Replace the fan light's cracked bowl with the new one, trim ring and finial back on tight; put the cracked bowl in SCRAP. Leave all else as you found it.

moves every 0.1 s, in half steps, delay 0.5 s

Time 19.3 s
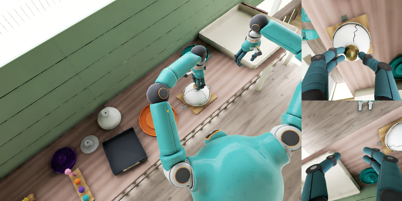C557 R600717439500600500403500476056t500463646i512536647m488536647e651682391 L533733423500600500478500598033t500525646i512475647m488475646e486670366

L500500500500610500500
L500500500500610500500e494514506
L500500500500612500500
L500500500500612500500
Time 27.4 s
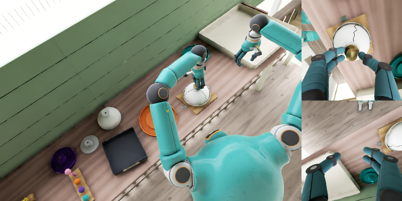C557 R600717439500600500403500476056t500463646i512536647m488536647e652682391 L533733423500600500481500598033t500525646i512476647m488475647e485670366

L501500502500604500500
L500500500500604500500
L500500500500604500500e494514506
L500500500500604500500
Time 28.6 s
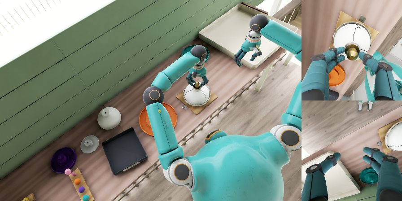C557 R600717439500600500403500476056t500463646i512536647m488536647e652682391 L533733423500600500587500451033t500525646i512476647m488475647e479682372

L500500500500604500500e499510503
L500500500500598500500
L502500499500562500500
hold
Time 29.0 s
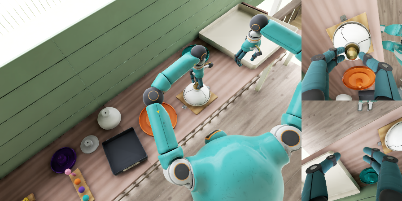C557 R600717439500600500403500476056t500463646i512536647m488536647e652682391 L533733423500600500517500402033t500525646i512476647m488475647e479686373

hold
L500498500500500500500
hold
Lt500496500i500505500m500505500
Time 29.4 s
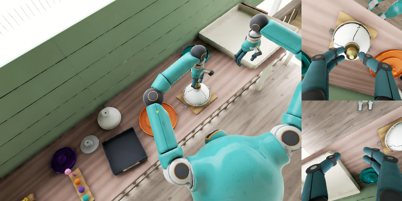C557 R600716439500600500403500476056t500463646i512536647m488536647e651682391 L533733423500600500444500417033t500525646i512476647m488475647e478688374

Lt500495500m500506500
Lt500495500i500505500m500506500
Lt500495500i500505500m500506500
L500500500500498500500t500499500i500505500m500506500
Li500505500m500506500
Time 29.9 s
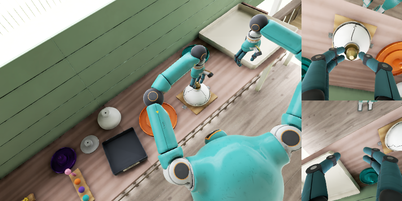C557 R600717439500600500403500476056t500463646i512536647m488536647e651682391 L533733423500600500436500423033t500525646i512476647m488475647e479689374

L500500500500498500500t500498499i500501499m500502499
L500500500500496500500t500491497i500505498m500505498
L499500498500490500500t500485495i500508497m500508496
L500500500500472500500t500483494i500511496m500511496
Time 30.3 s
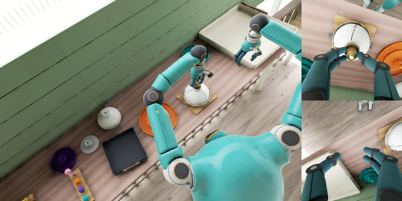C557 R600717439500600500403500476056t500463646i512536647m488536647e651682391 L533733423500600500437500423022t500521646i512481647m488481647e479689374

L500500500500452500500i500512496m500511496
L501500502500426500500m500512496
L501498502500406500500
L501498502500396500500e502480493
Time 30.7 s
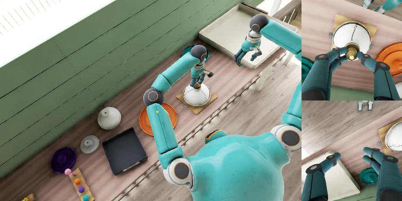C557 R600717439500600500403500476056t500463646i512536647m488536647e651682391 L533733423500600500438500421020t500520646i512483647m488484647e479689374

L501500502500394500500
L501500502500396500500
L499498503500396500500
L499500503500394500500
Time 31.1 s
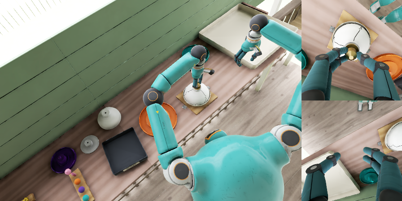C557 R600717439500600500403500476056t500463646i512536647m488536647e651682391 L533733423500600500470500405017t500518645i512483646m488485647e479688374

L499500503501394502500e505478490
L499500503501394502500
L499500503500394500500
L497500503500394500500
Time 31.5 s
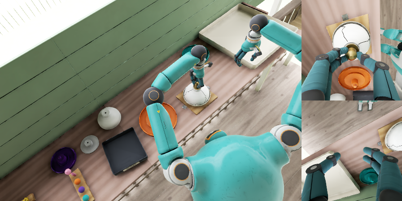C557 R600716439500600500403500476056t500463646i512536647m488536647e651682391 L533733422500600500545500411017t500519646i512484646m488485647e479684373

L496500501500394500500
L496500501501394502500
L496500501501396502500e511476488
L496500501501396502500
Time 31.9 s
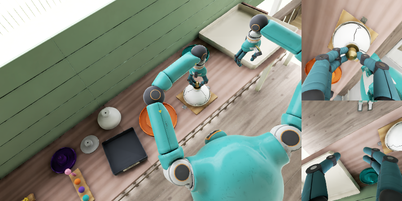C557 R600717439500600500403500476056t500463646i512536647m488536647e651682391 L533733422500600500592500460017t500519646i512484646m488485647e480681371

L496500501500394500500
L496500501500394500500
L496500499498394501500
L496500499498394501500e514476487
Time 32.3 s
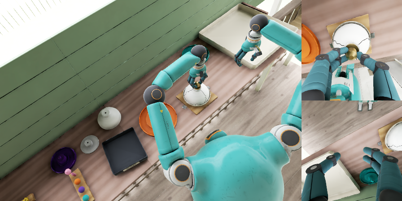C557 R600717439500600500403500476056t500463646i512536647m488536647e652682391 L533733423500600500589500546017t500519646i512484646m488485647e481677370

L497500499501396502500
L497500499501396502500
L497500499500394500500
L497500499498394501500
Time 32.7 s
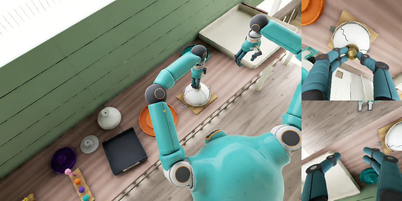C557 R600717439500600500403500476056t500463646i512536647m488536647e651682391 L533733423500600500530500596017t500519646i512484647m488485647e484673367

L497500499498396501500
L497500499500396500500
L499500498500394500500e522478484
L499500498500394500500
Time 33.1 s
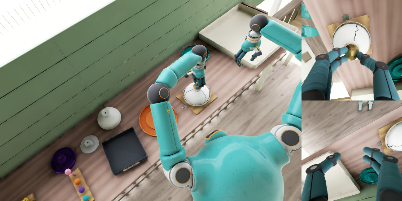C557 R600717439500600500403500476056t500463646i512536647m488536647e651682391 L533733423500600500453500588017t500519646i512484647m488485647e487668365

L499500498500396500500
L499500498501396502500
L500500500498402501500
L500500500500438500500
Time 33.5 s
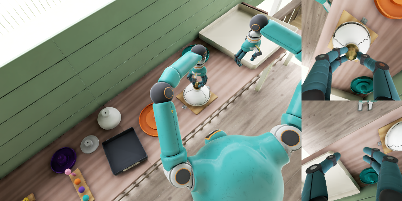C557 R600717439500600500403500476056t500463646i512536647m488536647e651682391 L533733423500600500404500529017t500518646i512483647m488485647e490664363

hold
hold
L500500500500500500500
hold
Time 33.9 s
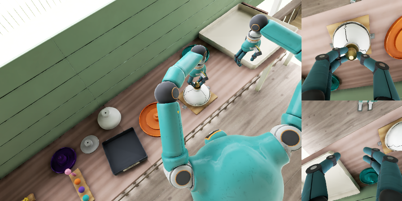C557 R600717439500600500403500476056t500463646i512536647m488536647e651682391 L533733423500600500408500461017t500518646i512483647m488485647e496660359

Lt500488496i500509497m500508497
L500500500500502500500t500496499i500503499m500503499
L500500500500508500500t500501500i500499500m500499500
L500502500500528500500t500502500i500498500m500498500
L500502500500554500500t500503500i500497500m500497500
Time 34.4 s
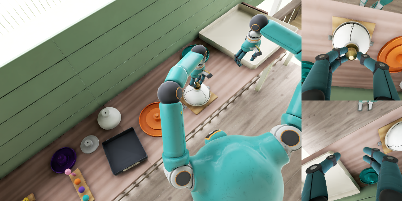C557 R600717439500600500403500476056t500463646i512536647m488536647e651682391 L533733423500600500429500430017t500518646i512483647m488485647e498659359

L500502500500578500500t500504500i500496500m500496500
L500502500498596501500t500506500i500493500m500490500e480514511
L500498500500602500500t500504500i500495500m500492500
L500498500499604498500i500497500m500496500
L500500500499606498500
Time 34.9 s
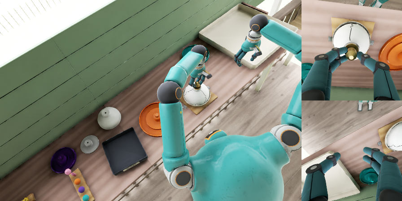C557 R600717439500600500403500476056t500463646i512536647m488536647e651682391 L533733423500600500422500437021t500520646i512482647m488484647e497660359

L500502500500604500500
L502500499500604500500
L500498500500606500500
L500500500500604500500e486516509
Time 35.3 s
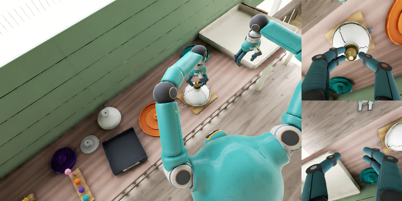C557 R600717439500600500403500476056t500463646i512536647m488536647e651682391 L533733423500600500400500499033t500526646i512476647m488476647e493663361

L500500500500604500500
L500500500500606500500
L500502500500606500500
L500500500500604500500
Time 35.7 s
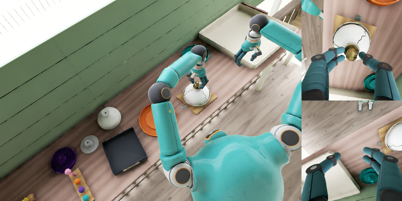C557 R600717439500600500403500476056t500463646i512536647m488536647e652682391 L533733423500600500429500571034t500526646i512475647m488475647e488667364

L500500500500604500500e492514507
L500500500500604500500
L500500500500604500500
L500500500500606500500
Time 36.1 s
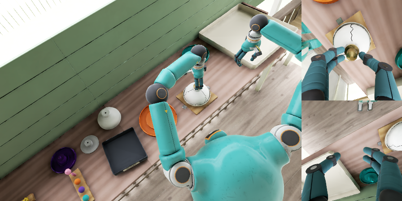C557 R600717439500600500403500476056t500463646i512536647m488536647e651682391 L533733423500600500501500600034t500526646i512475647m488475647e484671367

L500500500500606500500
L500500500500604500500
L500500500500604500500e496514506
L500500500500606500500
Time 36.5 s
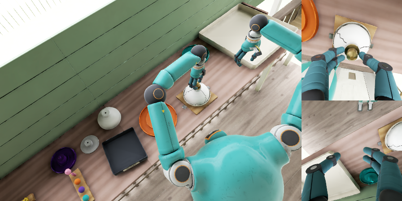C557 R600717439500600500403500476056t500463646i512536647m488536647e651682391 L533733423500600500571500570034t500526646i512475647m488475647e482675369

L500500500500606500500
L500502500498604501500
L500500500500604500500
L501500502500604500500e497512505
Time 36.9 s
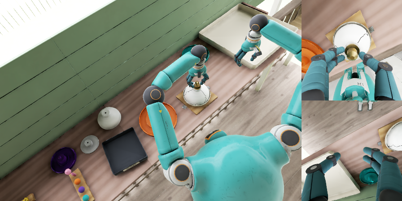C557 R600717439500600500403500476056t500463646i512536647m488536647e651682391 L533733423500600500600500498034t500526646i512475647m488475647e480680371

L500500500500606500500
L502498499500606500500
L500498500500604500500
L500502500500604500500
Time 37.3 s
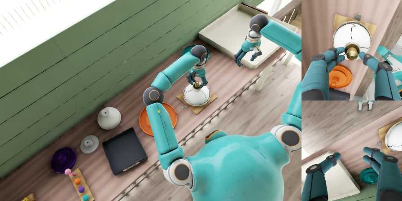C557 R600717439500600500403500476056t500463646i512536647m488536647e651682391 L533733423500600500576500435034t500526646i512475647m488475647e479684372

L500502500500598500500e501508504
L500500500498562501500
L500498500500522500500
L500502500
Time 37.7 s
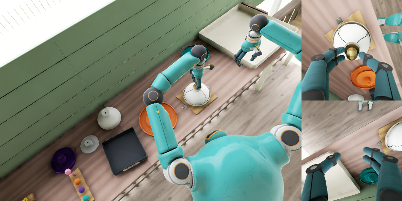C557 R600717439500600500403500476056t500463646i512536647m488536647e651682391 L533733423500600500497500400034t500526646i512475647m488475647e479687374

hold
Lt500495500i500505500m500505500
Lt500494500i500506500m500506500
Lt500494500i500506500m500506500
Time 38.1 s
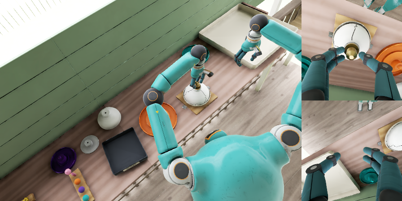C557 R600716439500600500403500476056t500463646i512536647m488536647e652682391 L533733423500600500437500422034t500526646i512475647m488475647e479689374

Lt500494500i500506500m500506500
L500500500500498500500t500499500i500506500m500506500
Li500503499m500506499
L500500500500498500500t500495498i500503499m500503499
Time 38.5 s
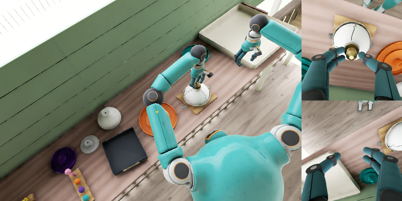C557 R600717439500600500403500476056t500463646i512536647m488536647e651682391 L533733423500600500436500423030t500524646i512477647m488477647e478689374

L500500500498496501500t500488496i500507497m500506497
L500500500500490500500t500483493i500511496m500509496
L500500500500472500500t500482493i500512495m500512495
L500498500500452500500i500512496
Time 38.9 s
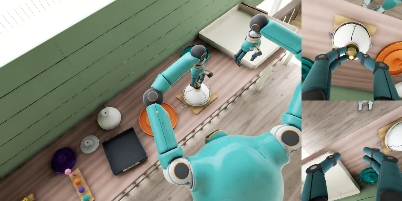C557 R600717439500600500403500476056t500463646i512536647m488536647e651682391 L533733423500600500437500423021t500521646i512482647m488483647e478689374

L501498502500426500500
L501498502500406500500m500511496
L501498502500396500500
L501498502500394500500e501480491
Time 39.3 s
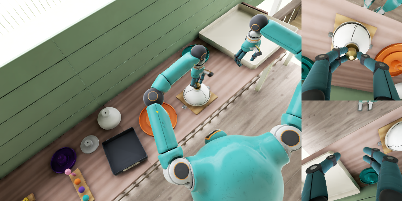C557 R600717439500600500403500476056t500463646i512536647m488536647e651682391 L533733423500600500442500419018t500519646i512483647m488484646e479689374

L501498502500394500500
L499498503500394500500
L499498503501394502500
L499498503501394502500
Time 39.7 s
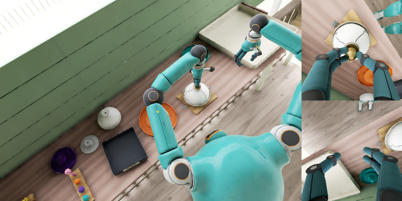C557 R600716439500600500403500476056t500463646i512536647m488536647e651682391 L533733422500600499497499400017t500518646i512484647m488485646e479687374

L499498503500394500500
L497498503502394499500e505476490
L496498501501394502500
L496498501501394502500
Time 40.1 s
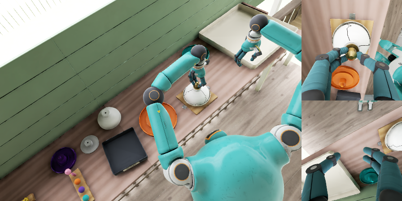C557 R600717439500600500403500476056t500463646i512536647m488536647e651682391 L533733422500600499569499428017t500519646i512484647m488485646e479684372

L496500501500394500500
L496498501500396500500
L496498501500396500500
L496500501501394502500e513476489
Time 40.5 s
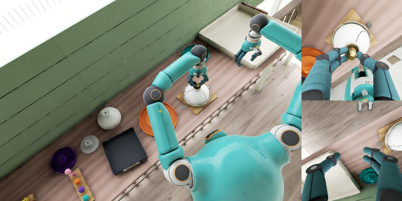C557 R600716439500600500403500476056t500463646i512536647m488536647e652682391 L533733422500600500600500498017t500519646i512484647m488485646e480680371

L496500499501394502500
L496500499500394500500
L496500499500394500500
L496500499498394501500
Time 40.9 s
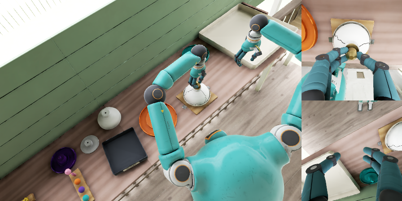C557 R600717439500600500403500476056t500463646i512536647m488536647e651682391 L534733423500600500572500570017t500519646i512484647m488485646e482676369

L497500499498394501500e518476485
L497500497500394500500
L497498497501394502500
L497498499498394501500
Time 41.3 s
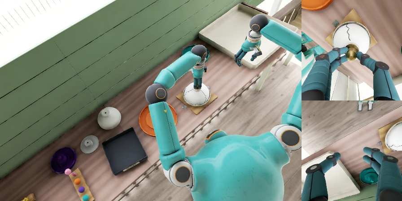C557 R600717439500600500403500476056t500463646i512536647m488536647e651682391 L533733423500600500500500600017t500519646i512484647m488485646e484672367

L499496498500396500500
L499496498500396500500
L499494498500394500500
L499494498500394500500
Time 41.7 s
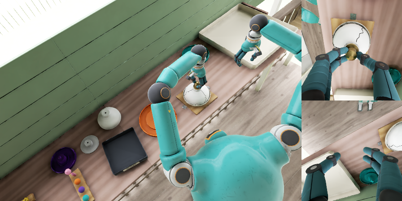C557 R600717439500600500403500476056t500463646i512536647m488536647e651682391 L533733423500600500429500570017t500518646i512484647m488485646e487667364

L499494498501396502500
L500494500501402502500e533482485
L500494500500438500500
hold
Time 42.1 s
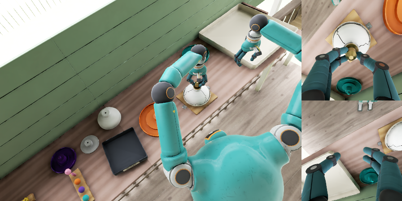C557 R600717439500600500403500476056t500463646i512536647m488536647e651682391 L533733423500600500400500499017t500518646i512483647m488484647e492664362

hold
L500494500500500500500
hold
Lt500488496i500509497m500509497
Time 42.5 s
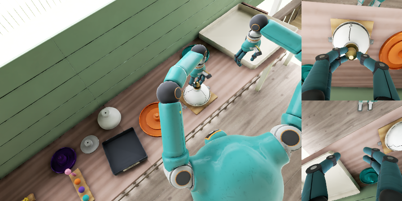C557 R600716439500600500403500476056t500463646i512536647m488536647e651682391 L533732423499600500426499432018t500518646i512483647m488484647e497660359

L500496500500502500500t500496499i500503499m500503499
L500498500500508500500t500501500i500499500m500499500
L500500500500528500500t500502500i500498500m500498500
L500502500500552500500t500503500i500497500m500497500
L500504500500578500500t500503500i500496500m500496500
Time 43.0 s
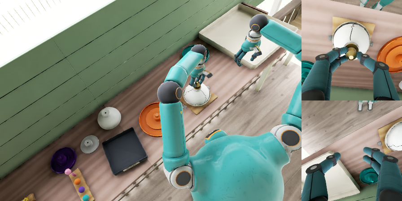C557 R600717439500600500403500476056t500463646i512536647m488536647e651682391 L533732423500600500429500430018t500518646i512483647m488484647e498659359

L500504500500596500500t500505499i500494499m500493499
L499502498500604500500
L499502498500606500500t500502499m500496500
L500500500500604500500i500499500
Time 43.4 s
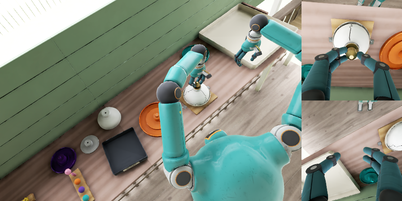C557 R600716439500600500403500476056t500463646i512536647m488536647e651682391 L533732423500600500419500441022t500521646i512481647m488483647e497660359

L500500500498604501500
L502500499500606500500e486514509
L500500500500606500500
L500498500500604500500
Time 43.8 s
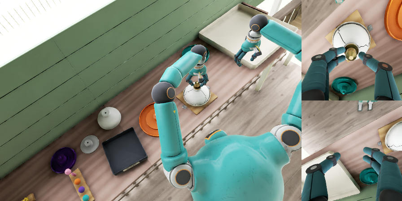C557 R600717439500600500403500476056t500463646i512536647m488536647e651682391 L533733423500600500400500499032t500525646i512476647m488477646e492663361

L500498500500604500500
L500500500500604500500
L500500500500604500500
L500500500500606500500
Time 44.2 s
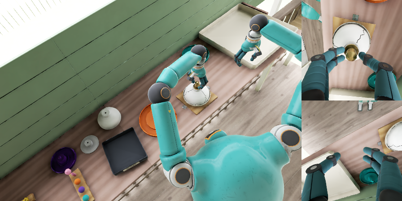C557 R600717439500600500403500476056t500463646i512536647m488536647e651682391 L533733423500600500437500577033t500526645i512475646m488475647e488667364

L500500500500606500500e492516509
L500500500500604500500
L502500499499604498500
L500502500498606501500
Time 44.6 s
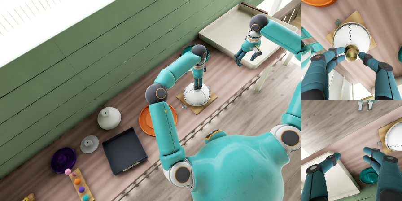C557 R600717439500600500403500476056t500463646i512536647m488536647e651682391 L533733423500600500510500600033t500526645i512475646m488475647e484672367

L500500500500606500500
L500500500500604500500e493512504
L500498500500604500500
L500498500500606500500
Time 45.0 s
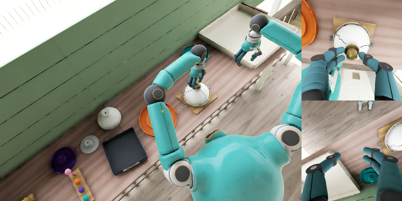C557 R600716439500600500403500476056t500463646i512536647m488536647e651682391 L533733423500600500578500563033t500526645i512475646m488475647e482676369

L500500500500606500500
L500500500500604500500
L500500500499604498500
L500500500500606500500e497510503
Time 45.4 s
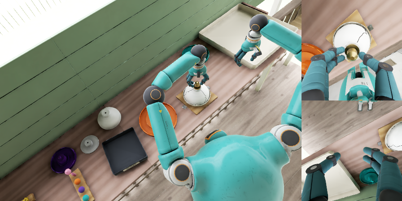C557 R600717439500600500403500476056t500463646i512536647m488536647e651682391 L533733423500600500599500489033t500526645i512475646m488475647e480680371

L500502500500606500500
L502498499500604500500
L500500500500604500500
L500500500500606500500
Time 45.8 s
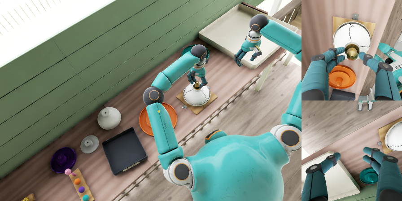C557 R600717439500600500403500476056t500463646i512536647m488536647e651682391 L533733423500600500562500422033t500526645i512475646m488475647e479684372

L500500500500598500500
L500500500500560500500
L500500500500522500500
L500500500
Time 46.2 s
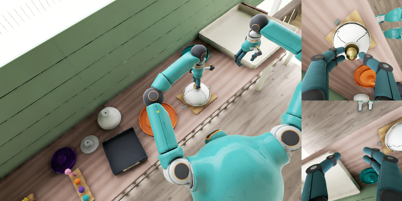C557 R600717439500600500403500476056t500463646i512536647m488536647e652682391 L533733423500600500488500401033t500526645i512475646m488475647e479687374

hold
Lt500496500i500504500m500504500
Lt500495500i500505500m500505500
Lm500505500
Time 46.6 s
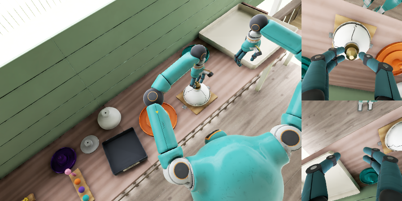C557 R600717439500600500403500476056t500463646i512536647m488536647e651682391 L533733423500600500436500423033t500526645i512475646m488475647e478690375

Lt500495500i500505500m500505500
L500500500500498500500t500495500i500505500m500505500
Lt500501500i500505500m500505500
L500500500500498500500t500501500i500501500m500505500
L500500500500496500500t500496499i500502499m500502499
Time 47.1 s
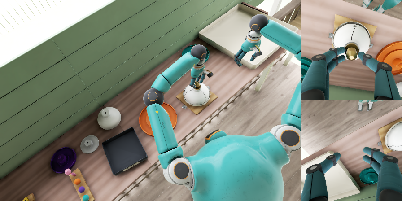C557 R600717439500600500403500476056t500463646i512536647m488536647e651682391 L533733423500600500436500423028t500523645i512478646m488478647e478690375

L500500500500490500500t500489497i500506498m500505498
L500500500500472500500t500484494i500510496m500508496
L500500500500452500500t500488495i500508497m500507497e501488496
L500500500500426500500t500489496m500507497
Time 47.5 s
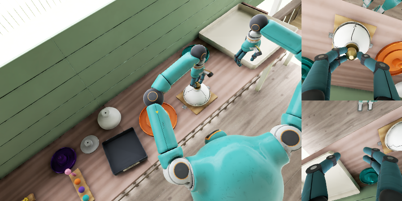C557 R600717439500600500403500476056t500463646i512536647m488536647e651682391 L533733423500600500437500423021t500520646i512482647m488483647e478690375

L501498502500406500500t500489496i500508497
L501498502500396500500t500488496m500508498
L501500502500394500500t500487495i500509497m500508497
L501500502500396500500t500485495i500510497m500509497e504480492
